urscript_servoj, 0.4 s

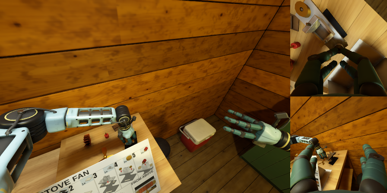R joints -15 35 38 112 -62 73 -131, 436 -328 370, 60 80 -7, 73 -58 -37, 112, tips 19 -66 131, 19 66 131, -19 66 131, -19 -66 131. L joints 82 38 -104 101 -101 73 -51, 445 130 135, 0 0 -100, -45 -89 0, 5, tips 18 12 131, 19 -9 130, -19 -11 131, -19 11 131. Torso joints 850. Base. Camera 136 5 713, 78 5 -62, 7 -100 0
servoj([-0.2560, 0.6113, 0.6588, 1.9555, -1.0788, 1.2781, -2.2781]) # right
rq_move(0) # right
set_thumb([0.019, -0.066, 0.131]) # right
set_index([0.019, 0.066, 0.131]) # right
set_middle([-0.019, 0.066, 0.131]) # right
set_ring([-0.019, -0.066, 0.131]) # right
servoj([1.4251, 0.6574, -1.8066, 1.7611, -1.7549, 1.2781, -0.8902]) # left
rq_move(244) # left
set_thumb([0.018, 0.012, 0.131]) # left
set_index([0.019, -0.009, 0.130]) # left
set_middle([-0.019, -0.011, 0.131]) # left
set_ring([-0.019, 0.011, 0.131]) # left
set_torso([0.850])
set_base([0.000, 0.000, 0.0000])

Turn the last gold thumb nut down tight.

servoj([-0.2582, 0.6091, 0.6596, 1.9560, -1.0789, 1.2789, -2.2804]) # right
servoj([1.4419, 0.6620, -1.8131, 1.7681, -1.7408, 1.2799, -0.9394]) # left
rq_move(236) # left
set_thumb([0.019, 0.010, 0.131]) # left
set_index([0.019, -0.015, 0.134]) # left
set_torso([0.851])
set_base([0.000, 0.000, -0.0002])
